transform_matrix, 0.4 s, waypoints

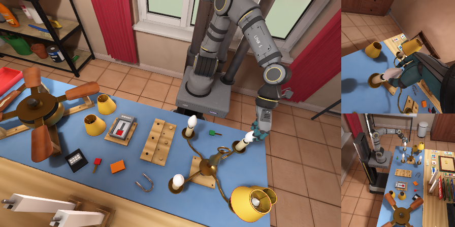R 365 232 1011, -3 -1 -100, 99 13 -3, 20, tips 13 18 104, 14 64 105, 6 38 53. Base. Camera 704 -23 1511, -54 -10 -83, -27 96 6
matrix: -0.126 0.992 -0.025 0.365 0.992 0.125 -0.008 0.232 -0.005 -0.026 -1.000 1.011; gripper: 0.020; thumb: 0.013 0.018 0.104; index: 0.014 0.064 0.105; middle: 0.006 0.038 0.053
base: 0.000 0.000 0.000

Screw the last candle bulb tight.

matrix: -0.814 0.580 -0.004 0.368 0.580 0.814 -0.004 0.232 0.001 -0.006 -1.000 1.014; index: 0.014 0.062 0.105; middle: 0.006 0.037 0.057
